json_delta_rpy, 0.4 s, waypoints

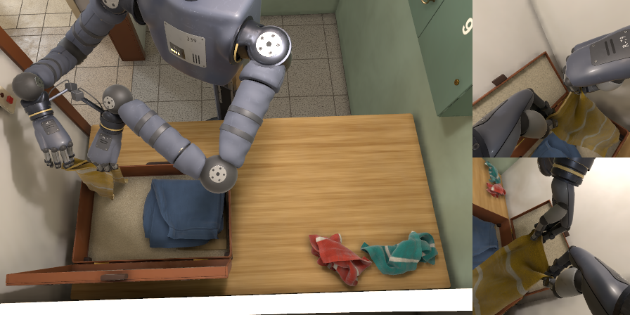R 524 -178 437, 46 12 -88, 29 92 28, 0, tips 17 39 124, 21 54 126, 5 53 127, -12 47 122, -28 49 109. L 477 -92 433, 11 -20 -97, -98 -16 -8, 0, tips 15 -42 124, 22 -56 127, 3 -49 126, -12 -47 121, -28 -49 109. Base. Camera 607 429 1402, -30 -18 -94, -47 88 -2

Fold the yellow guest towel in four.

{"right": {"position": {"x": 10.7, "y": 13.3, "z": 34.4}, "rotation": {"roll": -0.1, "pitch": 0.1, "yaw": -0.5}, "thumb": {"thumb_x": 5.1, "thumb_y": 43.7, "thumb_z": -27.2}, "index": {"index_x": -2.4, "index_y": -28.0, "index_z": -14.4}, "middle": {"middle_x": -0.2, "middle_y": -16.0, "middle_z": -9.1}, "ring": {"ring_x": 0.2, "ring_y": -0.4, "ring_z": -0.6}}, "left": {"position": {"x": 8.8, "y": 17.8, "z": 35.7}, "rotation": {"roll": -0.3, "pitch": 0.1, "yaw": -0.6}, "thumb": {"thumb_x": 7.1, "thumb_y": -42.0, "thumb_z": -27.3}, "index": {"index_x": -4.1, "index_y": 32.1, "index_z": -15.6}, "middle": {"middle_x": 2.8, "middle_y": 15.1, "middle_z": -9.0}}, "base": {"forward": -0.2, "left": 0.0, "turn_left": 0.0}}
